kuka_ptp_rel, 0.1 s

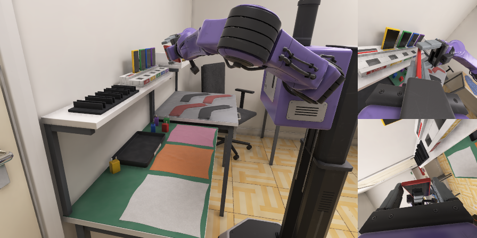R joints 117 61 73 107 148 40 35, 542 -87 1188, 29 91 -28, -29 -20 -94, 77. L joints 120 45 71 119 -142 -12 99, 520 -45 1190, 51 -85 -16, -77 -53 35, 13. Torso joints 736. Base. Camera 310 873 1254, 18 -92 -35, -98 -19 2

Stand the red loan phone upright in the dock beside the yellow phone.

R: PTP_REL {A1 -0.17, A2 0.04, A3 0.21, A4 0.00, A5 -0.18, A6 0.05, A7 0.10}
L: GRIP(0.1)
